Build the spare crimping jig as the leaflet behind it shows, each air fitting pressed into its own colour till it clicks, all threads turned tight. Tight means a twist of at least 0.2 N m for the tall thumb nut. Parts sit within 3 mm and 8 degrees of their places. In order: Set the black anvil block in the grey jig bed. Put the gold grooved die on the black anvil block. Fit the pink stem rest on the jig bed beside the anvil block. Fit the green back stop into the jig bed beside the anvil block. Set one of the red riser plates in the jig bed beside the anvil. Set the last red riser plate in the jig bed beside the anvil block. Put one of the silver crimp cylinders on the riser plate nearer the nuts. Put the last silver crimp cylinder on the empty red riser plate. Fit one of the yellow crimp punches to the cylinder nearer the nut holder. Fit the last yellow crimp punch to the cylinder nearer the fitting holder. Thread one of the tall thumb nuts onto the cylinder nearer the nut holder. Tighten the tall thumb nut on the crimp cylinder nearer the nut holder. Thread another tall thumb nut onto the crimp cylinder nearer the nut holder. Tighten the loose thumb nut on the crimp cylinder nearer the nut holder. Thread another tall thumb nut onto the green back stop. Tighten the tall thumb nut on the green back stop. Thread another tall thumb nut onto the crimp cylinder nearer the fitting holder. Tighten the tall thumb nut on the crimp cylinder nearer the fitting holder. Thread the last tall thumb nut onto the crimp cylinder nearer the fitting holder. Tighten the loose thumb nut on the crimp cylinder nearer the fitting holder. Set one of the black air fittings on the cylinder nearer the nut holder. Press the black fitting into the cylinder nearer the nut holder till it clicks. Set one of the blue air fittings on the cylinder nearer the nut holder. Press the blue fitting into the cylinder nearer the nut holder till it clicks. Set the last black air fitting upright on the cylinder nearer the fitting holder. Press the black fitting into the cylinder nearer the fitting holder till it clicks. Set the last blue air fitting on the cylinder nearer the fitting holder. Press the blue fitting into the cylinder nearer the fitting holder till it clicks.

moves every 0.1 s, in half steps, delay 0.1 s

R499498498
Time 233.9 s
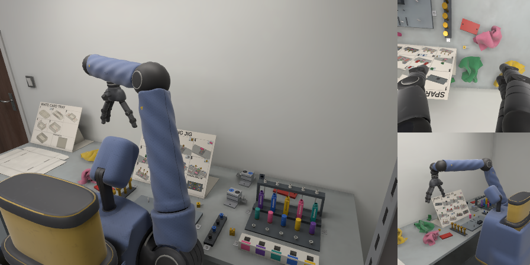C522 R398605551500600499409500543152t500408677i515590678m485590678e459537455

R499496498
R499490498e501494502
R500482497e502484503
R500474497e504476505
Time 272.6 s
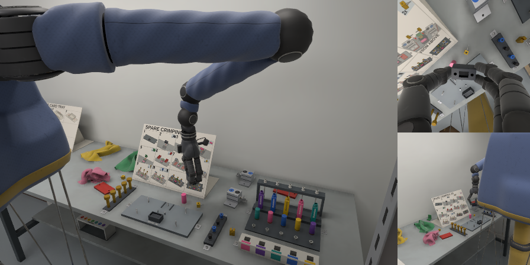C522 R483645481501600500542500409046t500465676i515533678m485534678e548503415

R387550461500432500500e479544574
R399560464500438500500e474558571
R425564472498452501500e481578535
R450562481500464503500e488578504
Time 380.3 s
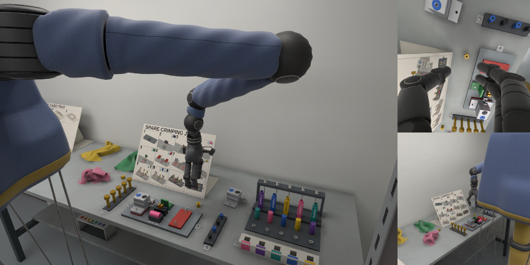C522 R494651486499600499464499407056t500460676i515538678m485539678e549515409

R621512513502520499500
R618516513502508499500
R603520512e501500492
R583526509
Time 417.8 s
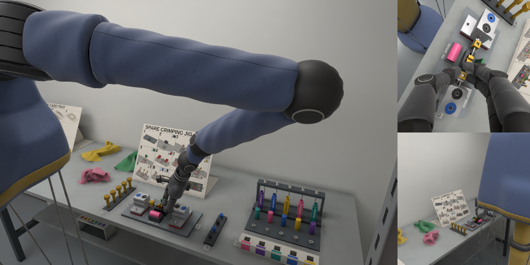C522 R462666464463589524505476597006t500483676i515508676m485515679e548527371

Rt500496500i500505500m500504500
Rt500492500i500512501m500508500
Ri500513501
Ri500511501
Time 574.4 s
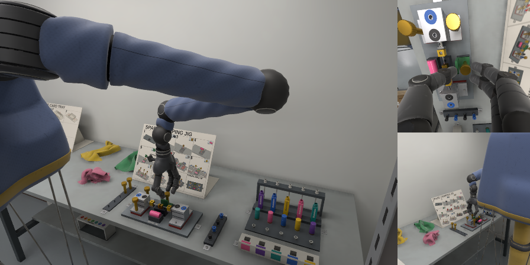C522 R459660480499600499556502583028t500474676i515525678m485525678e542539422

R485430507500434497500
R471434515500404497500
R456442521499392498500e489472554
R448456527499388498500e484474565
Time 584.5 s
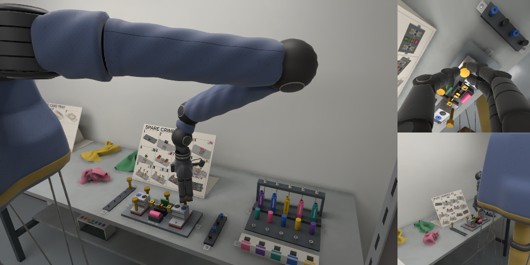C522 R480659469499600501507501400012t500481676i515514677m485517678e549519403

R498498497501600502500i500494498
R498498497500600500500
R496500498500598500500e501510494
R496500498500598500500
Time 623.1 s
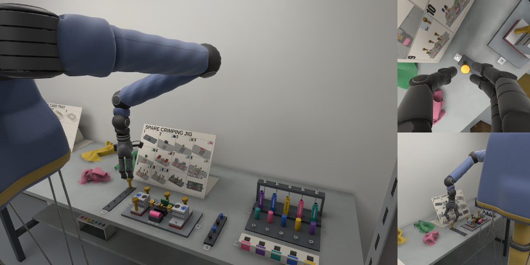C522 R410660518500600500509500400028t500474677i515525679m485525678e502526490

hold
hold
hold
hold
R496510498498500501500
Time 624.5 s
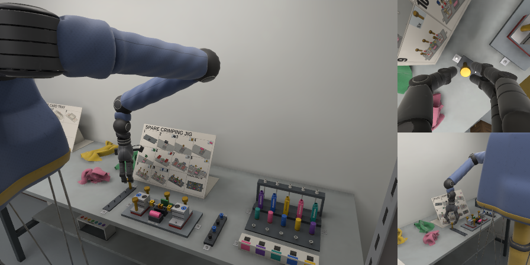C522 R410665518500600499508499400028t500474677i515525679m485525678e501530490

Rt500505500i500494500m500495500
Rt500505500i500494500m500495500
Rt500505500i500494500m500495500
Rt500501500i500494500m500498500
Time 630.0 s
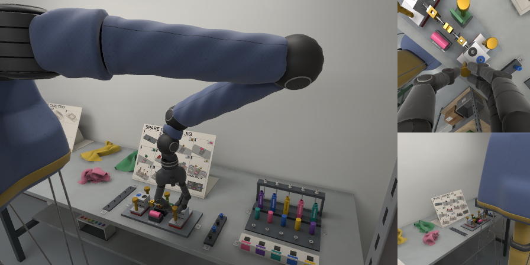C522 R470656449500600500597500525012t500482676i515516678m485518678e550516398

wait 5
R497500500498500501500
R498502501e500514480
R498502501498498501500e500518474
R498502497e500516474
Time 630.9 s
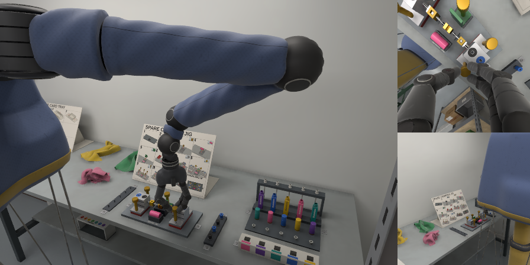C522 R470656449499600499597501525012t500482676i515516678m485518678e550517398

R496504498500500500500
R496506498
R497504500
R497504500500504500500
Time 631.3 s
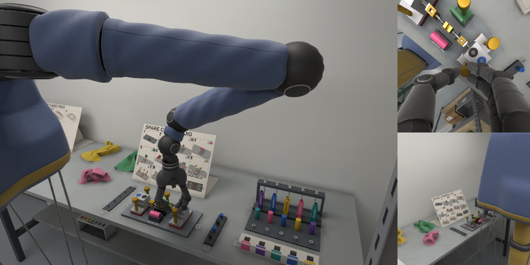C522 R470658449499600499597501526012t500482676i515516678m485518678e549520396

R499500498500524500500
R500500500500548500500
R500500500500574500500
R500500500500592500500e502502483
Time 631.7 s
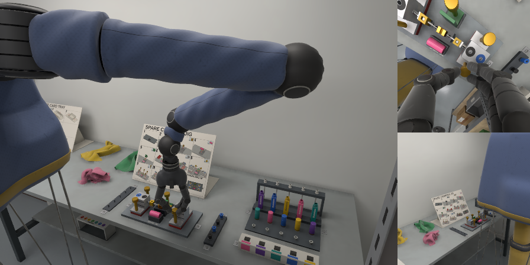C522 R470658449499600499600501503012t500482676i515516678m485518678e549521396

R500500500501600502500
R500500500503602500500
R500500500500604500500e501504484
R499500498500602500500
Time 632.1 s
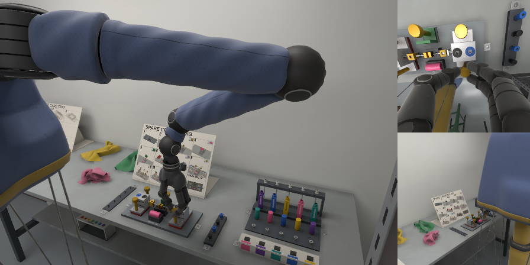C522 R470658450498600501577502437012t500482676i515516678m485518677e549522393

R499500498500602500500e502502486
R500500497501602502500
R500500497501600502500
R499500496500598500500e500504487
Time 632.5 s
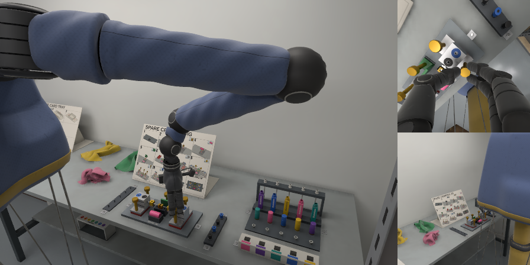C522 R471658450499600501515501401012t500482676i515515678m485517677e549523392

R498500497500598500500
R498500497500598500500e503500490
R498500497501598502500
R498500497501598502500
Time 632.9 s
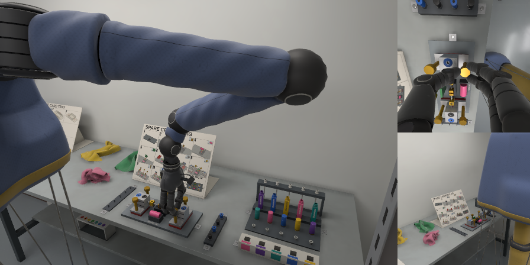C522 R471658450500600501448501415012t500482676i515515678m485517677e549523391

R498498497500598500500e501504492
R498498497500598500500
R496500498500598500500e500502497
R496498498501598502500
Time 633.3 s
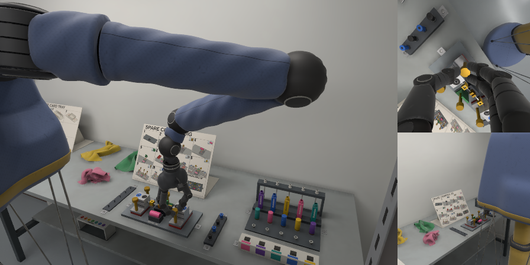C522 R471658449501600501405501469012t500482676i515515678m485518677e549525391

R496498498501598502500
R496500498500598500500e500504497
R496498498500598500500
R494498499500598500500
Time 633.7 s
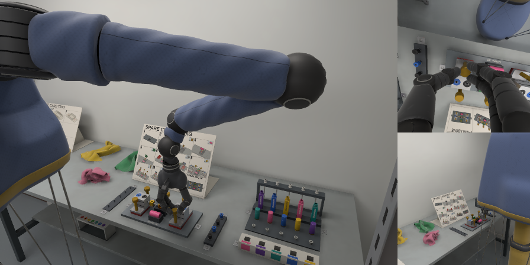C522 R471658449501600500408501539012t500482676i515515678m485517677e549525391

R496498498501596502500e498500491
R496498498501596502500
R494498499501598502500
R496498501500598500500e501504492
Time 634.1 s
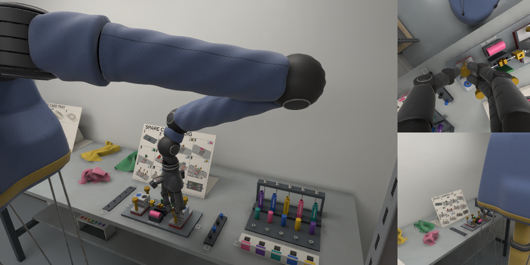C522 R471658448501600500455501589012t500482676i515515678m485518677e549526391

R496498501500596500500
R496498501500596500500e500502493
R496498501501598502500
R496498501501602502500e499498488
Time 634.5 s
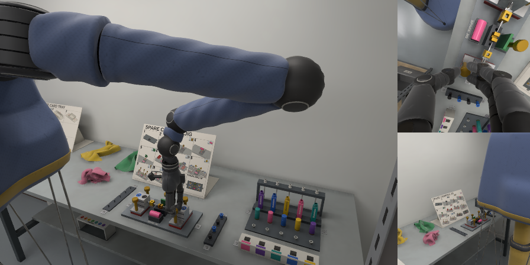C522 R470658448500600499524501597012t500482676i515515678m485518677e549527391

R497498500500590500500
R498498501500554500500
hold
R499498498
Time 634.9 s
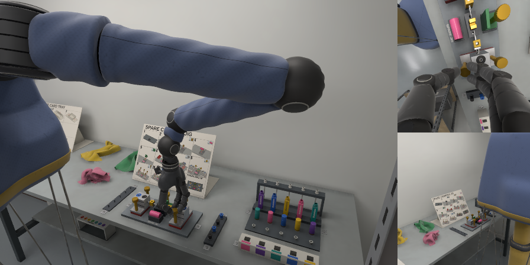C522 R470658449499600499569502573012t500482676i515515678m485517677e549528391

hold
R499498498500496500500t500509497i500493498m500493498
R499498498500490500500t500502499i500498499m500498499
R500498500500482500500t500499500i500501500m500501500
R500498497500464500500t500498500i500502500m500503500
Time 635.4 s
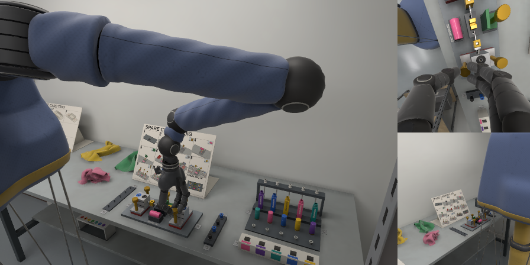C522 R470658449499600499567502575013t500481676i515516678m485518678e549528390

R500498497500446500500t500497500i500504500m500504500
R499498498502426499500t500495500i500507500m500506500e503492490
R499498498502410499500t500495500i500508500
R499496498500402500500i500506500
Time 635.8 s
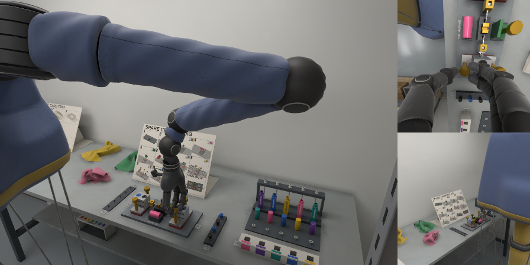C522 R470659448499600499536501593021t500477677i515520678m485521677e549527390

R499496498500402500500i500502500e501492492
R500498500500402500500
R500498500500404500500
R500498500500404500500e501492494
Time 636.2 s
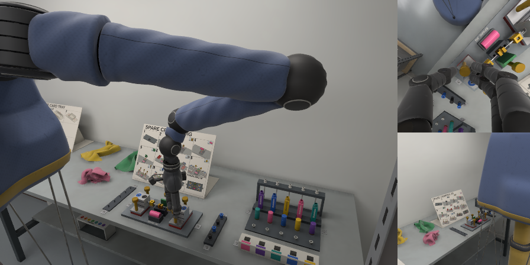C522 R471658448499600499466500594028t500474677i515525678m485524678e549526390

R498496501500402500500
R497496502500402500500
R497498500500402500500
R498498501500400500500e502494496
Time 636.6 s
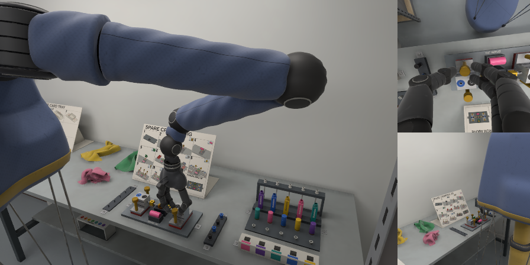C522 R471658449499600499413500550028t500474677i515525678m485524678e549525390

R498498501502402499500
R497498502502400499500e502492499
R496498501500400500500
R497496502500398500500
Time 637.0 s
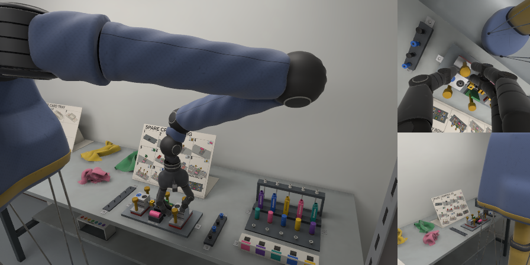C522 R471659449499600499402499480028t500474677i515525678m485524678e549524391

R496496501500398500500e500494500
R496496501502400499500
R494498502502400499500
R494498499500400500500e500494500
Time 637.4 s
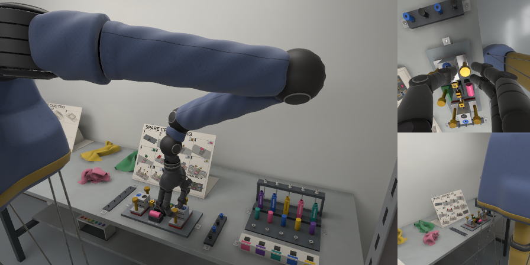C522 R471658450499600499441499419028t500474677i515525678m485524678e549523393

R494498499500398500500
R494498499500400500500
R496498498500398500500e502494496
R496496498500398500500
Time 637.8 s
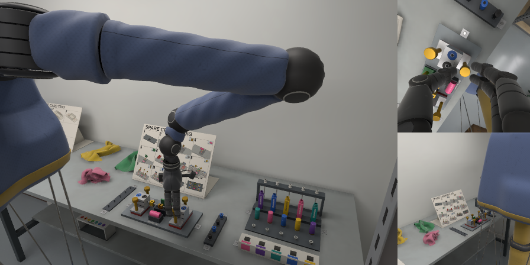C522 R470659450499600499510499400028t500474677i515525678m485524678e549523394

R496496498502398499500
R496498498502400499500e501494494
R496498498500400500500
R496496498500400500500
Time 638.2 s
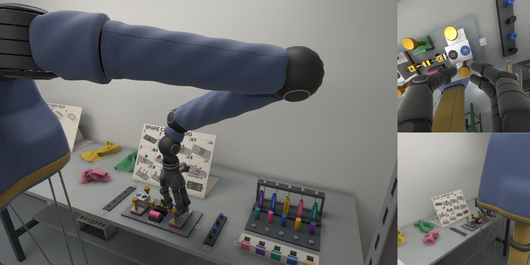C522 R470659449499600499574500433028t500474677i515525678m485524678e549522395

R495498496500400500500e501496492
R496498495500406500500
R498498497500434500500
R497496500500468500500
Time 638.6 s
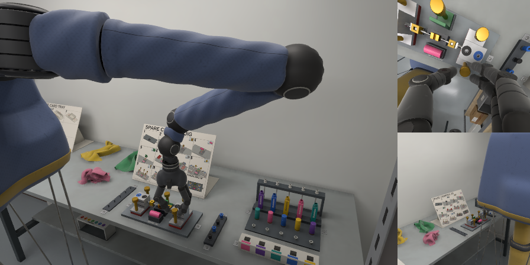C522 R470659449499600499600501498028t500474677i515525678m485524678e549521396

R497496500500486500500
R497498500500490500500
R497498500500490500500
R497498500500490500500
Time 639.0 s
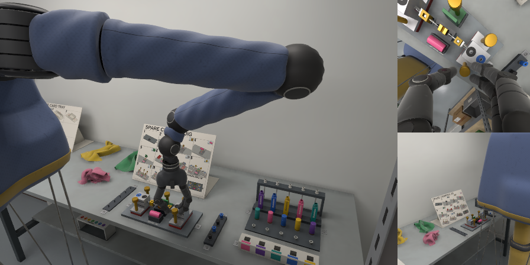C522 R470659449499600499599501515028t500474677i515525678m485524678e549521396

R497496500500490500500e500492497
R498498497500490500500
R497496500500488500500
R496498498500490500500
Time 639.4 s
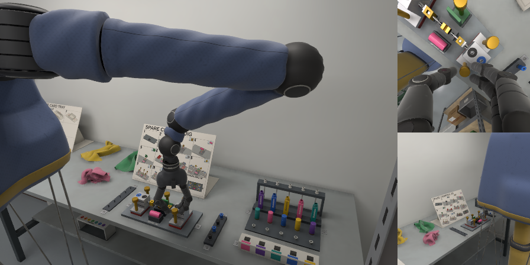C522 R470658449499600499597501523028t500474677i515525678m485524678e549520396

R497498500500490500500
R499498498500490500500
R497496500502488499500
R497496500502488499500
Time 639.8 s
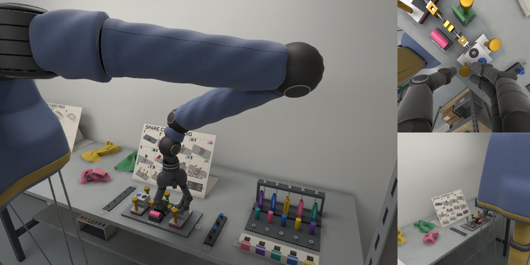C522 R470659449499600499595502530028t500474677i515525678m485524678e549520396

R496498498500490500500
R496498498500490500500
R497498500500490500500
R499498498499490498500
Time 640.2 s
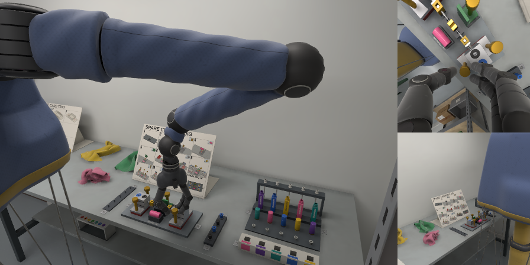C522 R470659449499600499592501538028t500474677i515525678m485524678e549520396

R497498500500490500500
R491498502500488500500e501476522
R490498500500488500500e500446553
R497496502500488500500e500426563
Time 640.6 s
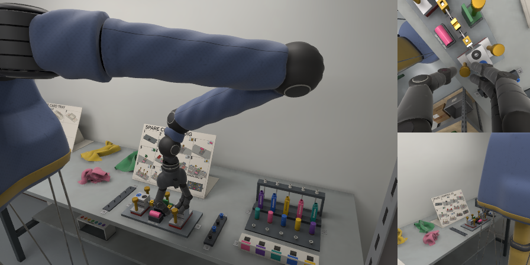C522 R470659449499600499589502545028t500474677i515525678m485524678e549519398

R503496498e498442537
hold
R499496496
hold
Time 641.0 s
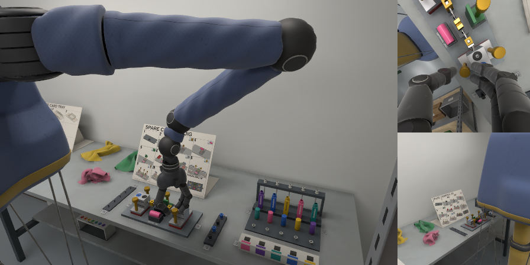C522 R470659449499600499587502550028t500474677i515525678m485524678e549508408

Rt500502500i500498500
Rt500505500i500495500m500496501
R494498499500502497500t500505500i500495500e503510488
R494498499500508497500t500505500i500495500m500496500e503518480
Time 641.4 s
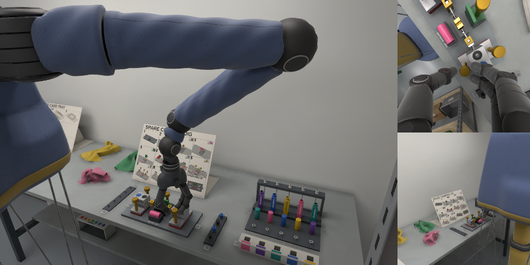C522 R470659449499600499587502550026t500476677i515523678m485524678e549508408

R496498498499512498500t500501500i500499500m500499500e503522475
R497498500500530500500t500510496i500492497m500492497e503534458
R498496501500552500500t500517493i500487495m500486495e503546442
R497496500500574500500t500520491i500485494m500484494e501542449
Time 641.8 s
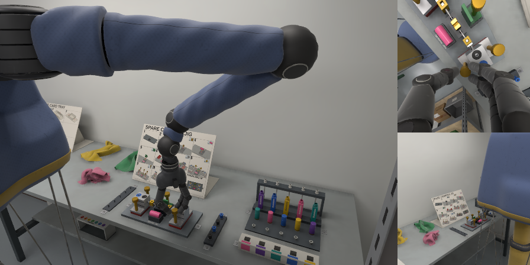C522 R470659449499600499592501539017t500480676i515519678m485521678e549513404

R498496501500588500500t500516493i500488495m500487495
R497496502502598499500t500518492i500487495m500486495
R497496502502600499500e500502487
R498496501500600500500t500517493m500487496
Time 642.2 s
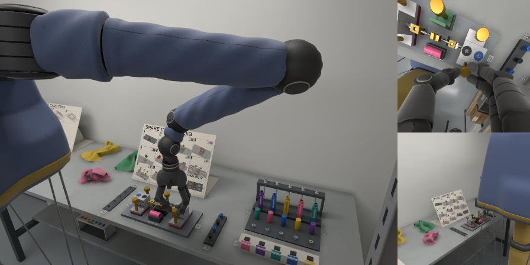C522 R470659449499600499598501480012t500483675i515516677m485518677e549519399

R498496501500600500500t500516494i500488496
R500496500500600500500t500515494m500488496
R500496500500600500500t500514494i500489496m500489496e500500487
R499496498500602500500t500512495i500491497m500490497
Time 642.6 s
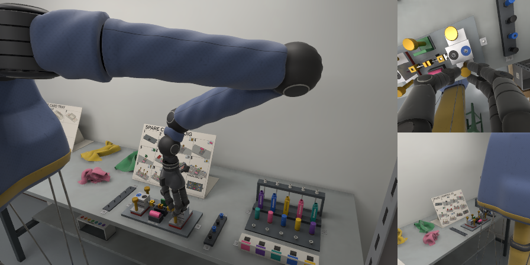C522 R470659450499600499560500420012t500483676i515516677m485518678e549521397

R499496498499602498500t500510495i500493497m500492497
R499496498499600498500t500509497i500494498m500493498e503502488
R499498498500600500500t500508497i500495498m500494498
R499496498502600499500t500509497i500494498
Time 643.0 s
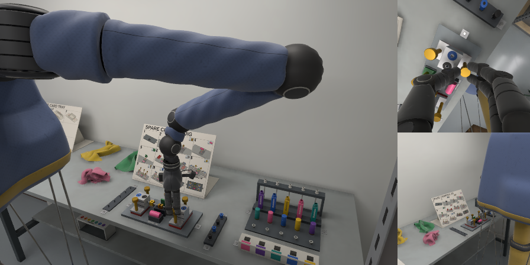C522 R471659450499600499491499400013t500482676i515516677m485518678e549521396

R499496498500600500500e499502486
R499498498500600500500i500495498
R498496497500600500500
R498496497500600500500t500508497m500495498e499500486
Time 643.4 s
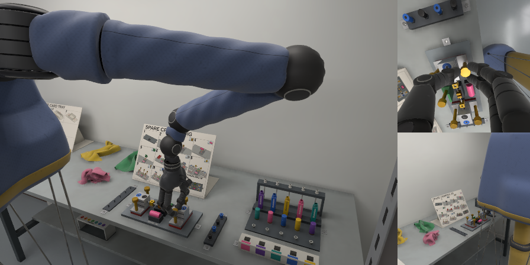C522 R471659450499600499427499432013t500482676i515517677m485518678e549522394

R496498498500600500500t500507497
R496498498500598500500i500496498
R496496498500600500500e499504486
R496496498500600500500t500510496i500494498m500493498
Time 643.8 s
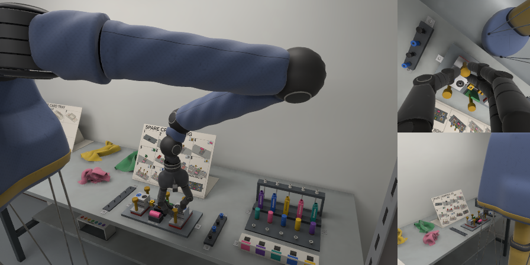C522 R471659449499600499400499498013t500482676i515516677m485518677e549523392

R496496498500602500500t500512495i500492497m500492497e497502490
R496496498500600500500t500513495m500491497
R494496499500600500500
R494496499500600500500e498502491
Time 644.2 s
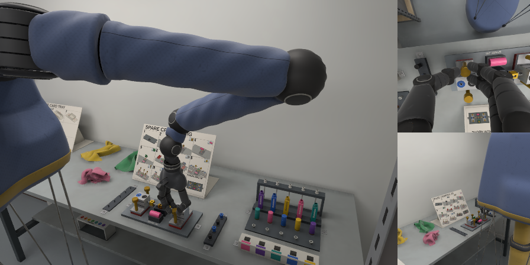C522 R471659448499600499423500564013t500482676i515516677m485518677e549524392

R494496499500598500500
R496496501500596500500
R496496501500596500500e498502491
R496496501499596498500t500511496i500493498
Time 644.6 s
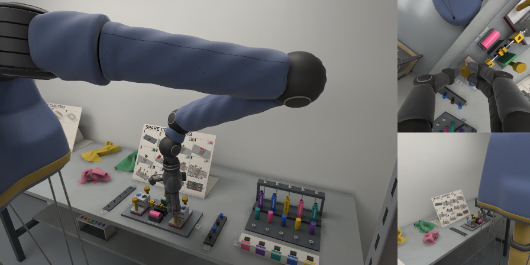C522 R471659448499600499484501599012t500482676i515516677m485518677e549525391

R496496501500596500500
R496498501502596499500e498502491
R496498501502586499500t500510496i500494498m500493498
R497496500500550500500t500509497i500495498m500494498
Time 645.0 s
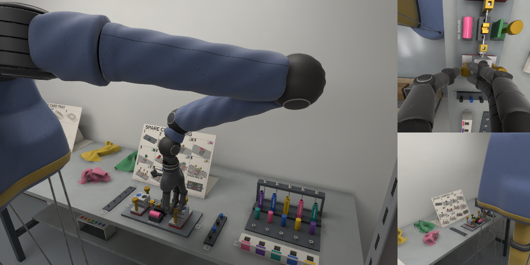C522 R470659448499600499552501586012t500482676i515516677m485518677e549526391

R497496500t500508497
Rt500507498i500496499m500495499
Rt500506498
Rt500504498i500498499m500498499
